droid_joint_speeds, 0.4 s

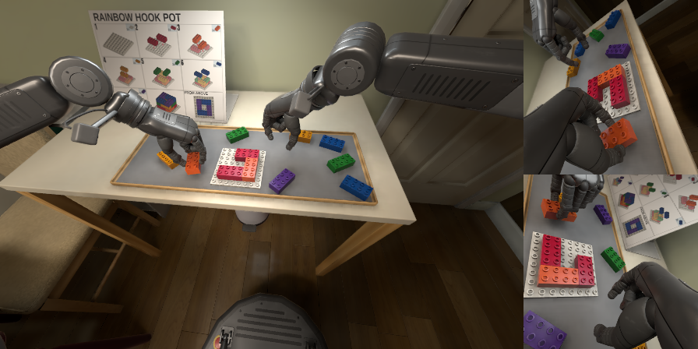R joints 124 28 -99 99 98 -52 16, 534 9 899, 0 0 -100, 56 83 0, 25, tips 15 19 124, 15 75 126, 6 44 74, -10 41 66, -21 39 60. L joints 116 67 -93 110 118 -65 -35, 470 221 874, 0 0 -100, -27 96 0, 14, tips 15 -26 124, 15 -67 125, 7 -44 70, -10 -40 62, -21 -39 57. Torso joints 137. Base. Head 6 39. Camera 196 11 1201, 60 8 -79, 11 -99 -2

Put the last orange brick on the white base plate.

[0.27, -0.13, -0.30, -0.03, -0.50, -0.20, 1.40, 0.74, 0.000, 0.000, 0.000, 0.000, 0.000, 0.000, 0.000, 0.000, 0.000, 0.000, 0.000, 0.000, 0.000, 0.000, 0.000, -0.03, -0.60, 0.05, -0.46, 0.24, -0.17, -0.43, 1.00, 0.000, -0.003, -0.001, 0.001, 0.003, -0.003, 0.000, 0.000, -0.007, 0.000, 0.000, -0.006, 0.001, -0.003, -0.007, -0.004, 0.000, 0.000, 0.000, 0.00, 0.00]
